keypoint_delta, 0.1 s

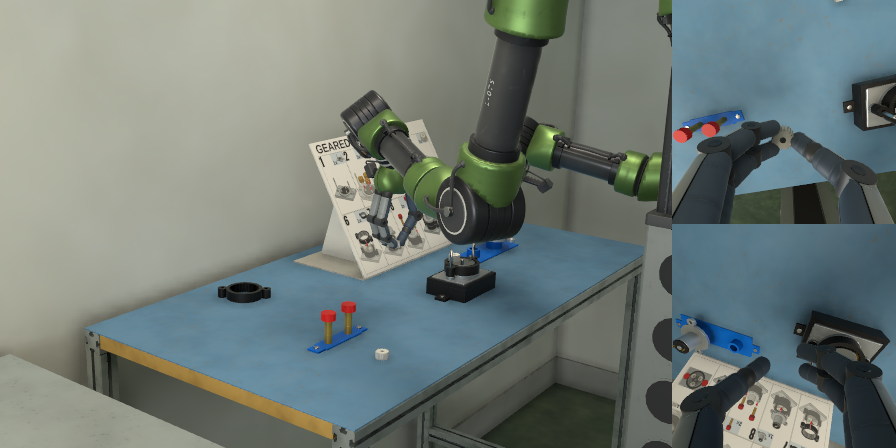R 328 513 1866, -12 94 32, -33 26 -91, 27, tips 0 -23 145, 12 21 147, -12 22 147. L 114 499 1690, -2 100 -2, 83 3 55, 10, tips 0 15 145, 12 -12 146, -12 -11 146. Base. Camera 646, 0 27 96, 100 -1 0

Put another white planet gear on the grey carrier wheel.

R523501497503489518483492519t500501500i500500500m500499500 L552504543493499495508500506t500489496i500509496m500510496 B500500500
